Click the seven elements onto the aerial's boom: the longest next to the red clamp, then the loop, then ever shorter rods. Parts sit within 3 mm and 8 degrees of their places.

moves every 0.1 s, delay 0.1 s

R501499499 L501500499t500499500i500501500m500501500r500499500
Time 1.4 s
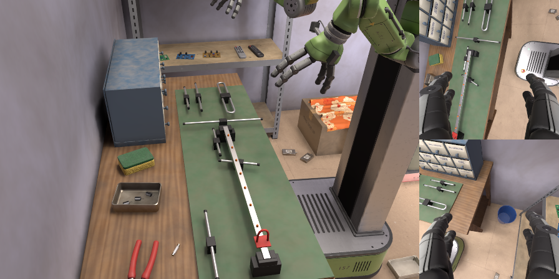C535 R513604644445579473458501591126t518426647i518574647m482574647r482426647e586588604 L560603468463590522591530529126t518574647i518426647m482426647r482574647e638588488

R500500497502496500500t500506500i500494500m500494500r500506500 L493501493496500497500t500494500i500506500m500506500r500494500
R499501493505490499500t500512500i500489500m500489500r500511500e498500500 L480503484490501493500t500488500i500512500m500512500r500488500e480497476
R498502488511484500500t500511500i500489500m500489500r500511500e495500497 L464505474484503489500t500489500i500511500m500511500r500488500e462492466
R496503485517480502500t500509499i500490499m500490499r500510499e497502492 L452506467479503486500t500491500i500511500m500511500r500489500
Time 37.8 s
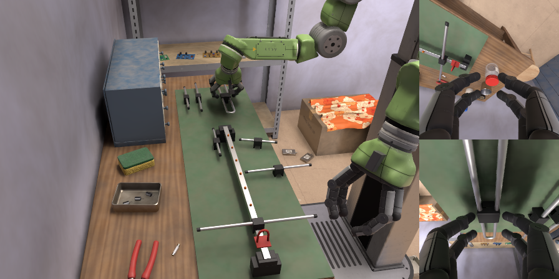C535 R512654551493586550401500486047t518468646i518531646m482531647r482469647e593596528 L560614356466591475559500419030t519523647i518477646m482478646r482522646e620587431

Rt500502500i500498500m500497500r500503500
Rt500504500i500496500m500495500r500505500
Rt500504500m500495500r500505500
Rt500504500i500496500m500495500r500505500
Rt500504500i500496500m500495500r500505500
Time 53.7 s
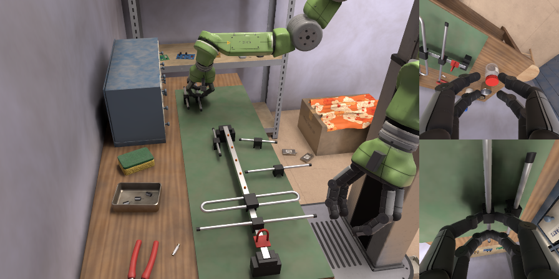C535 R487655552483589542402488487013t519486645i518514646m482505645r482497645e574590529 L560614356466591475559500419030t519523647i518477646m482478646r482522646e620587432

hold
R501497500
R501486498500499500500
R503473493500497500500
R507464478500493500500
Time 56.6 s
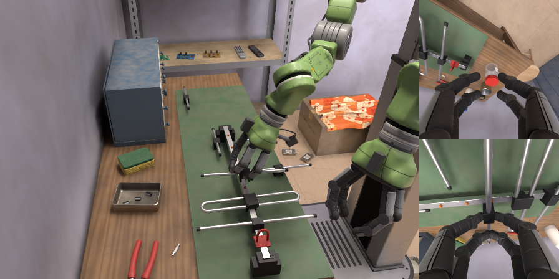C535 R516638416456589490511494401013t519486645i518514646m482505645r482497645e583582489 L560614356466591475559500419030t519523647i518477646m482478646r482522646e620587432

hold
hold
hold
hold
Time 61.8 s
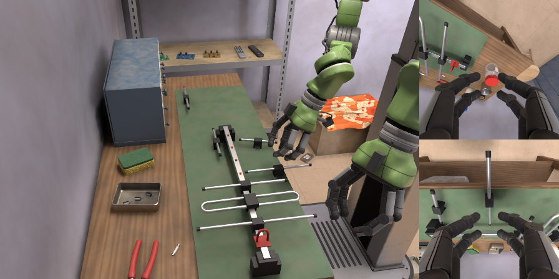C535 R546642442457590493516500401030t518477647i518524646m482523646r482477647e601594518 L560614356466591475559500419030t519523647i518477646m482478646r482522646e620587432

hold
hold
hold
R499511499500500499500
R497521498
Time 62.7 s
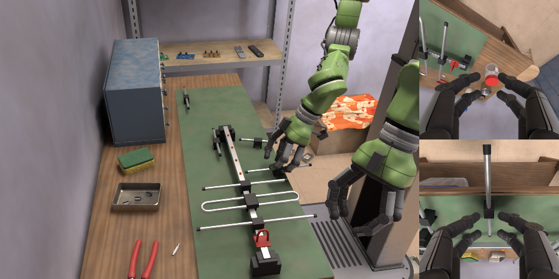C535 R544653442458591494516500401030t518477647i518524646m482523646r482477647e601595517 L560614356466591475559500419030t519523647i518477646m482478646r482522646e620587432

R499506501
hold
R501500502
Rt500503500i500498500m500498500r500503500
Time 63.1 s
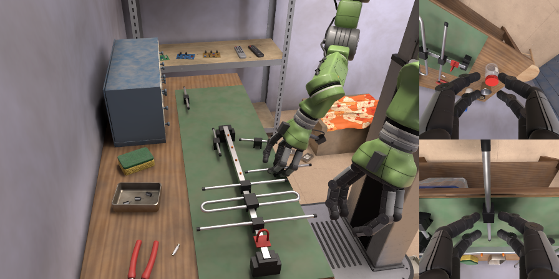C535 R543655441458591493516500401030t518477647i518524646m482523646r482477647e600595516 L560614356466591475559500419030t519523647i518477646m482478646r482522646e620587432

Rt500505500i500495500m500496500r500505500
Rt500505500
Rt500505500i500495500m500496500r500505500
Rt500505500i500495500m500496500r500505500
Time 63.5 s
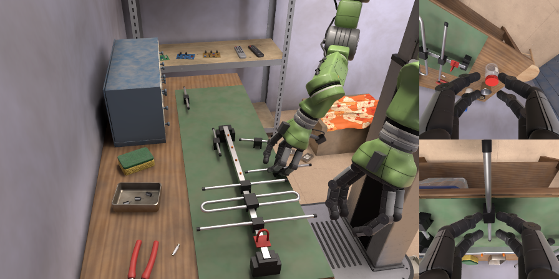C535 R543655442458591493516500401022t518482647i518520646m482520646r482481647e600595516 L560614356466591475559500419030t519523647i518477646m482478646r482522646e620587432

Rt500505500i500495500m500496500r500505500
Rt500500499i500501500m500496501r500505500
Rt500499499i500500499m500496500r500505500
Rm500495500r500505500
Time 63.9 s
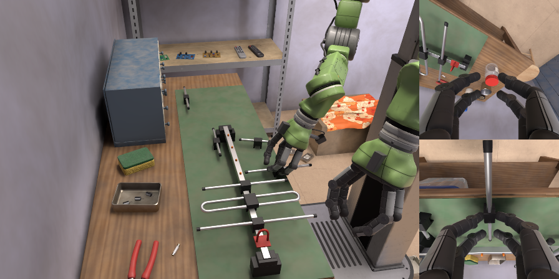C535 R543655442458591493516500401019t518484647i518518647m482515647r482487647e600595516 L560614356466591475559500419030t519523647i518477646m482478646r482522646e620587432

Rm500495500r500505500
Rm500495500r500505500
Ri500501500m500495500r500505500
Rm500495500
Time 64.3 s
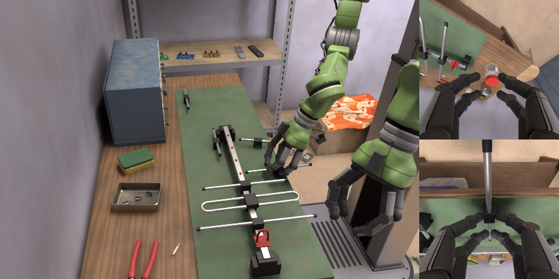C535 R543655442458591493516500401019t518483646i518518646m482509647r482493647e600595516 L560614356466591475559500419030t519523647i518477646m482478646r482522646e620587432

Rt500507498i500490497m500490496r500510495
Rt500523489i500467484m500469480r500531479
Rt500535478i500452466m500455460r500546459
Rt500538474i500450460m500452454r500548453
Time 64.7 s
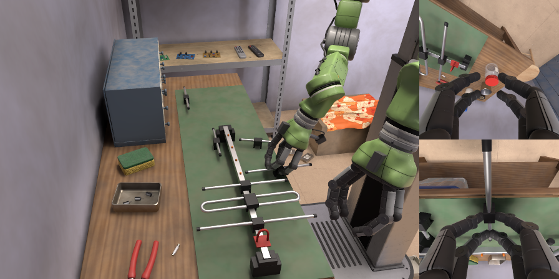C535 R543655442458591493516500401014t518486646i518516646m482506646r482496646e600595516 L560614356466591475559500419030t519523647i518477646m482478646r482522646e620587432

hold
Rr500547454
hold
Ri500450460
R501497501
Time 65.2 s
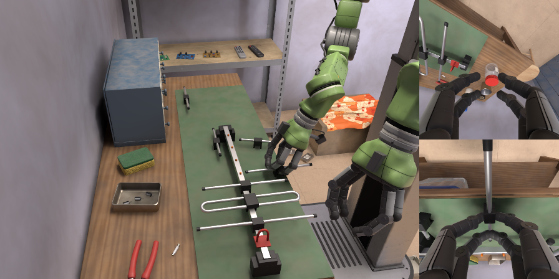C535 R543655442458591493516500401013t518487645i518516645m482505645r482497645e600595516 L560614356466591475559500419030t519523647i518477646m482478646r482522646e620587432

R500486500
R497473499
R487462494500501500500
R478459489
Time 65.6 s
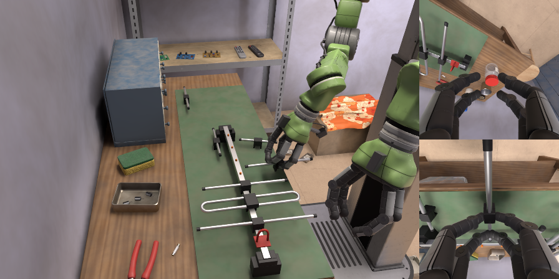C535 R542648441458591493516500401013t518487645i518516645m482505645r482497645e600594516 L560614356466591475559500419030t519523647i518477646m482478646r482522646e620587432

R472469486
R470483485
R470493485
R471498486500501501500
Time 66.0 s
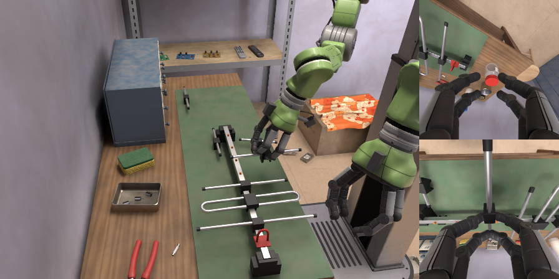C535 R530637435458591494515500401013t518487645i518516645m482505645r482497645e594591507 L560614356466591475559500419030t519523647i518477646m482478646r482522646e620587432

R470501486
R470503485
R477505488
R487506493
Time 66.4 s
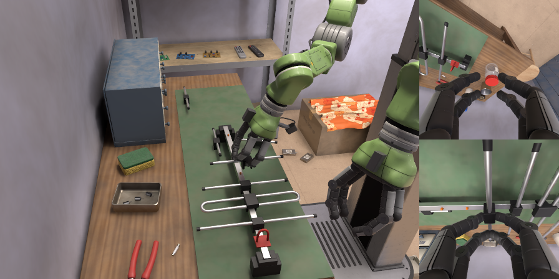C535 R517638429458591495514501401013t518487645i518516645m482505645r482497645e586587498 L560614356466591475559500419030t519523647i518477646m482478646r482522646e620587432

R495505498
hold
hold
hold
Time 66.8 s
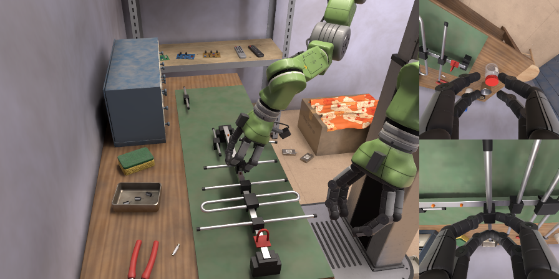C535 R515640428458590494514500401013t518487645i518516645m482505645r482497645e584585496 L560614356466591475559500419030t519523647i518477646m482478646r482522646e620587432

hold
hold
R501505502
R501509503499500499500
R501511503
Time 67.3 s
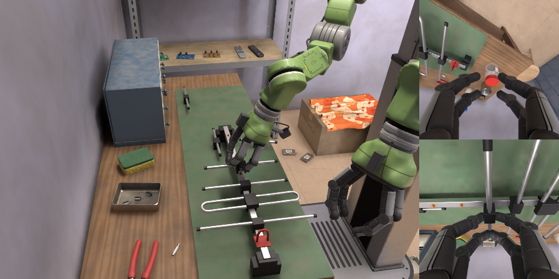C535 R515641428458590494514500401013t518487645i518516645m482505645r482497645e584586496 L560614356466591475559500419030t519523647i518477646m482478646r482522646e620587432

R500511502
R500512501
R499512500
R499514501
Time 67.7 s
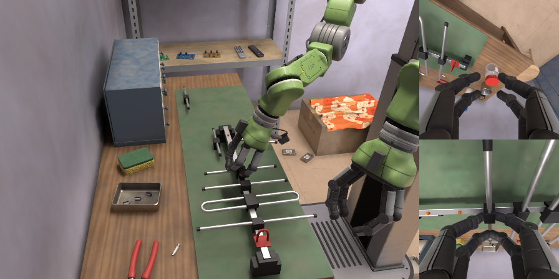C535 R514645428458591493514499401013t518487645i518516645m482505645r482497645e584586496 L560614356466591475559500419030t519523647i518477646m482478646r482522646e620587432

R498518501
hold
Ri500451462
R500510502
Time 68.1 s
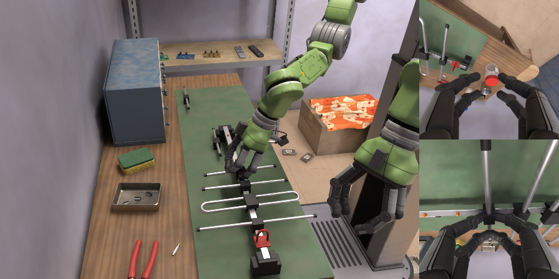C535 R514646428458591493514499401012t518486645i518515644m482505645r482497645e583585496 L561614356465590475559500419030t519523647i518477646m482478646r482522646e620587432

R501503503
R501499502
R502495502
R502494502
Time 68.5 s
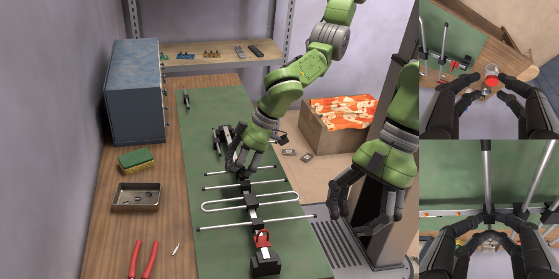C535 R514646428459591493514499401013t518486645i518515644m482505645r482497645e583586496 L560614356466591475559500419030t519523647i518477646m482478646r482522646e620587432

hold
hold
hold
hold
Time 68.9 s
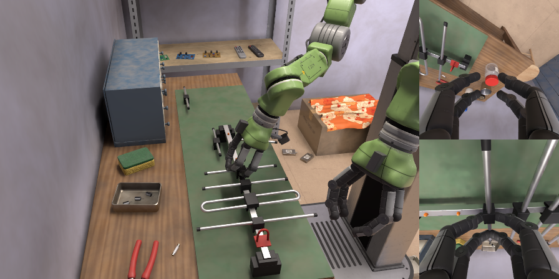C535 R515645428459591493514499401013t518486645i518515644m482505645r482497645e584586496 L560614356466591475559500419030t519523647i518477646m482478646r482522646e620587432

hold
R501500501t500521490i500471485m500471482r500529481
R501501502t500501500i500499500m500499500r500501500
R501501502t500499500i500501500m500501500r500499500
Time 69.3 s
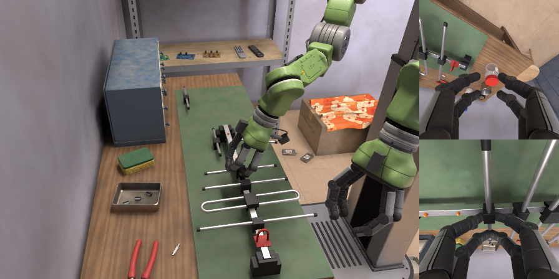C535 R514645428458591493514499401013t518486645i518515645m482506645r482497645e584586496 L560614356466591475559500419030t519523647i518477646m482478646r482522646e620587432

Rt500499500i500501500
Rt500499499i500500499m500501499r500499499
Rt500498499i500501499m500501499r500499499
Rt500491500i500507500m500511500r500489500
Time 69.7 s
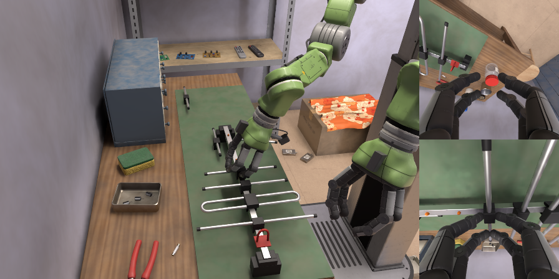C535 R515645428459591493514499401019t518484646i518518645m482508646r482494646e584586497 L560614356466591475559500419030t519523647i518477646m482478646r482522646e620587432

R500498502500501500500t500492501i500510501m500513501r500484501
R498487508500503500500t500495501i500507502m500512501
R495476517500506499500t500500501i500502502
R489475534500513498500i500497500
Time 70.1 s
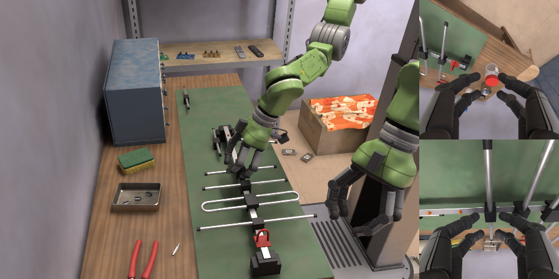C535 R514644429458591494512499401035t518476646i518526646m482520646r482481646e584586497 L560614356466591475559500419030t519523647i518477646m482478646r482522646e620587432

R482481550500519497500i500496500r500498500
R478488560500523497500
R477494562500524497500
R477498563500524497500
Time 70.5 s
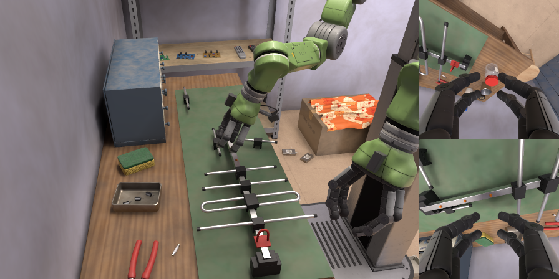C535 R508635448461592503489498401031t518477647i518523646m482523647r482477646e583588503 L560614356466591475559500419030t519523647i518477646m482478646r482522646e620587432

R477500563500525496500
R476500563501525497500
R477500563501524498500
R477500564502524499500
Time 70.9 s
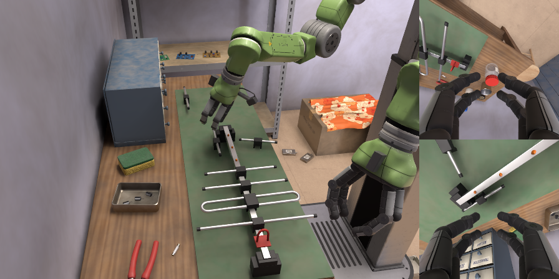C535 R499635474469594514455499410030t518477647i518523647m482523647r482477646e580588510 L560614356466591475559500419030t519523647i518477646m482478646r482522646e620587432

R477500563502525500500
R477500562503525501500
R477500563504524501500
R477500563504524502500
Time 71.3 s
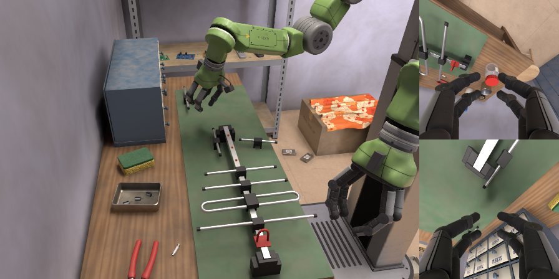C535 R491635500477594526427501431030t518477647i518523647m482523647r482477646e575587516 L560614356466591475559500419030t519523647i518477646m482478646r482522646e620587432

R478500562504524502500
R478500561504523503500
R478499560504523503500
R481501553503520502500
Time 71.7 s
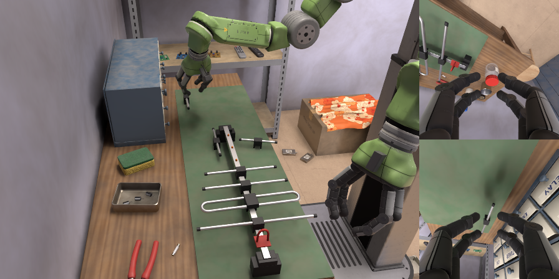C535 R482635527486592537408502460030t518477647i518523647m482523647r482477646e566584521 L560614356466591475559500419030t519523647i518477646m482478646r482522646e620587432

R484502543503516502500
R490508528502510502500
R495513516501506501500
R499516508
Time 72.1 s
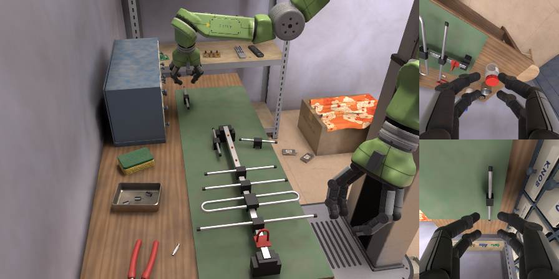C535 R476637545493590542402501483030t518477647i518523647m482523647r482477646e557580525 L560614356466591475559500419030t519523647i518477646m482478646r482522646e620587432

R500515504
R501509502
R501503501
hold
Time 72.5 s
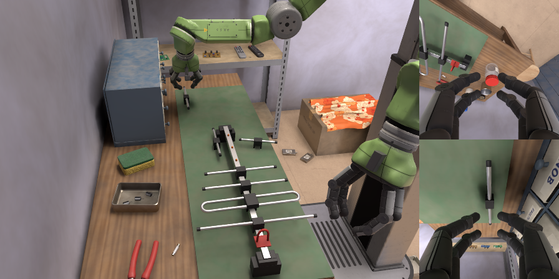C535 R476643548495590543401501485030t518477647i518523647m482523647r482477646e556579526 L560614356466591475559500419030t519523647i518477646m482478646r482522646e620587432

hold
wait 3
R501499499
hold
hold
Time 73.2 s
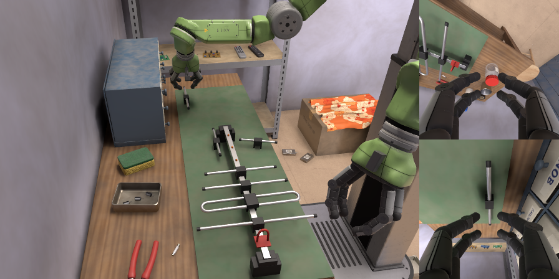C535 R475643548494590543401501485030t518477647i518523647m482523647r482477646e556579526 L560614356466591475559500419030t519523647i518477646m482478646r482522646e620587432

hold
R500510502501500501500
R499519504
R499523505
R499520505
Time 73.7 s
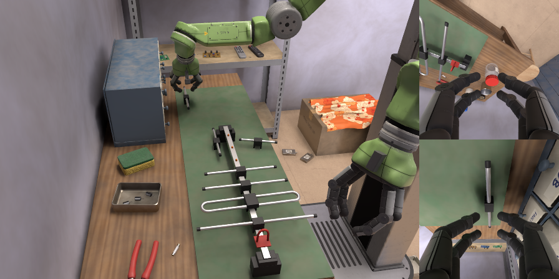C535 R475647548494590544401500485030t518477647i518523647m482523647r482477646e555579526 L560614356466591475559500419030t519523647i518477646m482478646r482522646e620587432

R501516504
R501511503
R501505502
R501501501
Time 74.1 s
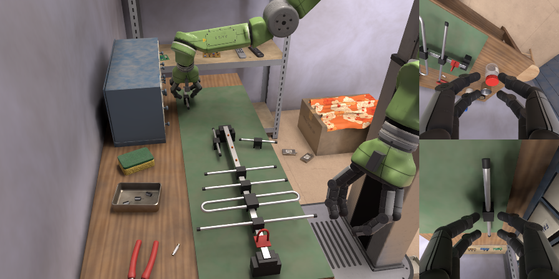C535 R475654550494590544401500485030t518477647i518523647m482523647r482477646e553578527 L560614356466591475559500419030t519523647i518477646m482478646r482522646e620587432

hold
Rt500503500i500497500m500497500r500503500
Rt500505500i500495500m500495500r500505500
Rt500505500i500495500m500495500
Rt500505500i500495500m500495500r500505500
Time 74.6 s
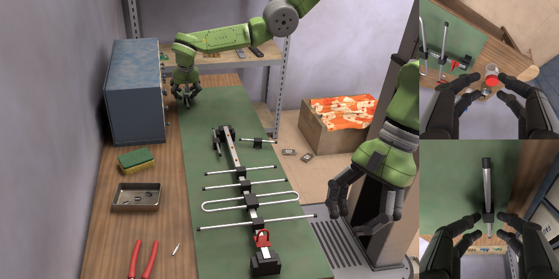C535 R475655550493590544401500485025t518479647i518521647m482520647r482479647e553578527 L560614356466591475559500419030t519523647i518477646m482478646r482522646e620587432

Rt500505500i500495500m500495500r500505500
Rt500505500i500495500m500495500r500505500
Rt500499500i500500499m500495500r500505500
Ri500500499m500495500r500505500
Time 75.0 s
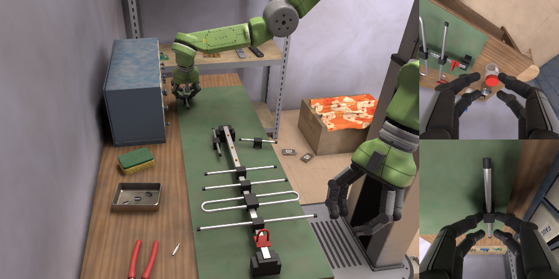C535 R475655550493590544401500485017t518484647i518517647m482515647r482485647e553578527 L560614356466591475559500419030t519523647i518477646m482478646r482522646e620587432

Rm500495500r500505500
Rm500495500r500505500
Rm500495500r500505500
Rt500501500m500495500r500505500
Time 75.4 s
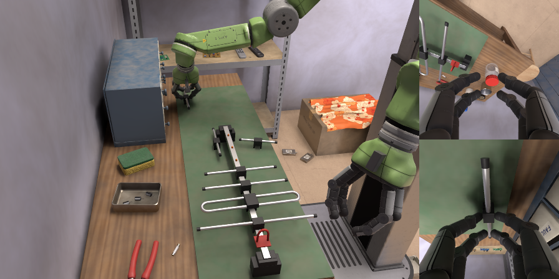C535 R475655550493590544401500485019t518482647i518517646m482509647r482491647e553578527 L560614356466591475559500419030t519523647i518477646m482478646r482522646e620587432

Rt500510497i500488496m500489495r500511495
Rt500526488i500466482m500468478r500532479
Rt500537476i500452464m500454458r500546459
Rt500539473i500449458m500453454r500547454
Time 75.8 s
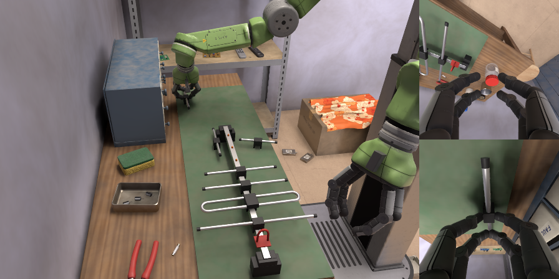C535 R475655550493590544401500485014t518485646i518515646m482505646r482495646e553578527 L560614356466591475559500419030t519523647i518477646m482478646r482522646e620587432

Rm500453454
Rm500453455r500547455
hold
Rt501537475
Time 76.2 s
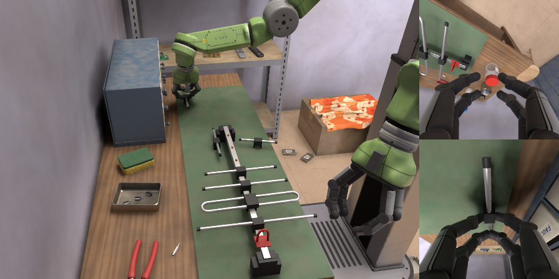C535 R475655550493590544401500485013t518487645i518515646m482504645r482495645e553578527 L560614356466591475559500419030t519523647i518477646m482478646r482522646e620587432

hold
R501497500
R502485498500499501500
R504472494500497501500
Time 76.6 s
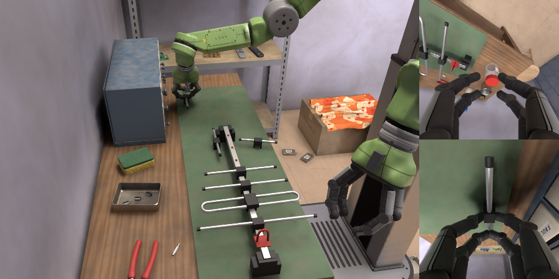C535 R475654550493590544401500485013t519487645i518515646m482504645r482495645e553578527 L560614356466591475559500419030t519523647i518477646m482478646r482522646e620587432

R509463481500491500500
R515462466500485500500
R521471452500481500500
R524482445500478499500
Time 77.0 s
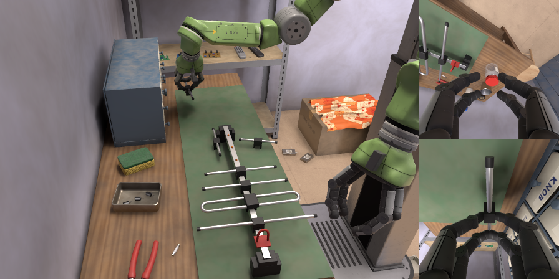C535 R478640540485590542405499469013t519487645i518515646m482504645r482495645e562583525 L560614356466591475559500419030t519523647i518477646m482478646r482522646e620587432

R525492442501476499500
R525497441501475499500e528514490 Le500499499
R525500442500474499500
R525501442500474500500
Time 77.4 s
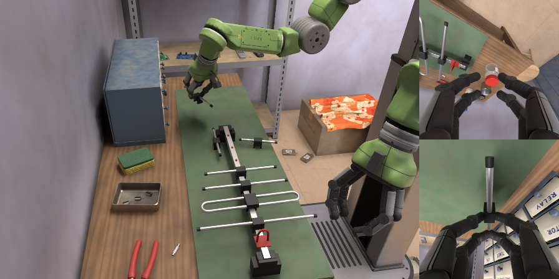C535 R487636515473589536421500439013t519487645i518515646m482504645r482495645e575589519 L560614356466591475559500419030t519523647i518477646m482478646r482522646e620587432

R525500442500475500500
R525500442500475500500t499537475i501448457
R525500442499475499500
R525501442499475499500
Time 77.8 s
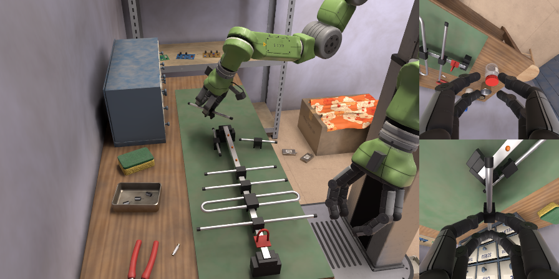C535 R496637490462589524448501415013t518487645i518515646m482504645r482495645e584592516 L560614356466591475559500419030t519523647i518477646m482478646r482522646e620587432

R524500441499475500500
R524500442499474500500
R524500443499475500500
R523500445500476500500
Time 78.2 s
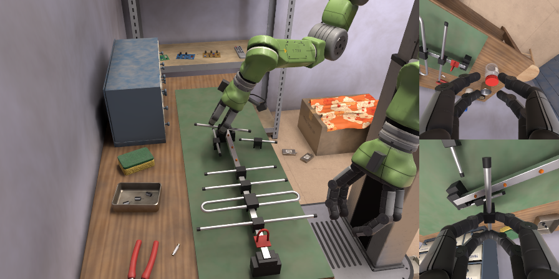C535 R505637465456589509481501402013t518487645i518515646m482504645r482495645e588592513 L560614356466591475559500419030t519523647i518477646m482478646r482522646e620587432

R520502451500478499500
R517504460499482499500
R512506473499488500500
R507507485499493500500
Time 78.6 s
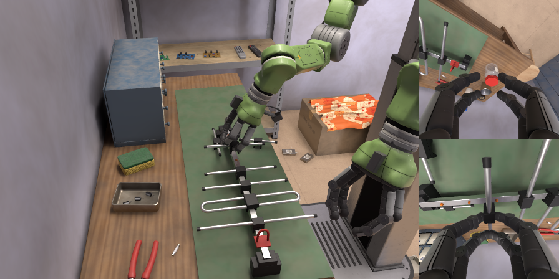C535 R512638445456590497509501400013t518487645i518515646m482504645r482495645e588591507 L560614356466591475559500419030t519523647i518477646m482478646r482522646e620587432

R503505494499496500500
hold
hold
hold
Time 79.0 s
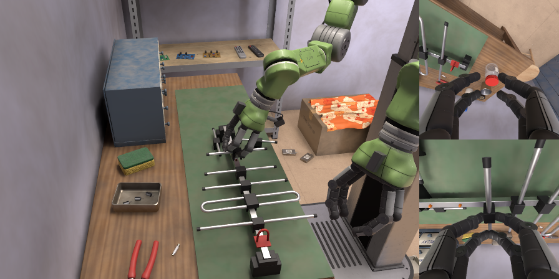C535 R513640442456590494514501401013t518487645i518515646m482504645r482495645e588591506 L560614356466591475559500419030t519523647i518477646m482478646r482522646e620587432

hold
R501499501
hold
R501499502
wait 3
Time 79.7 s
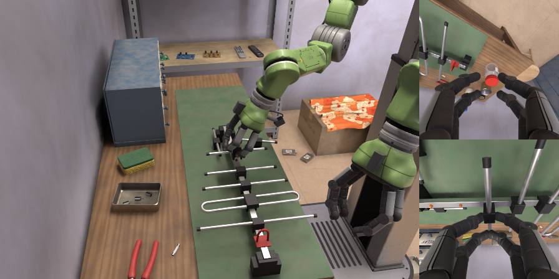C535 R513640442456589494514500401013t518487645i518515646m482504645r482495645e588591507 L560614356466591475559500419030t519523647i518477646m482478646r482522646e620587432

R500504501499500500500
R500508502
R500510503499501500500
R500511502
R500512501
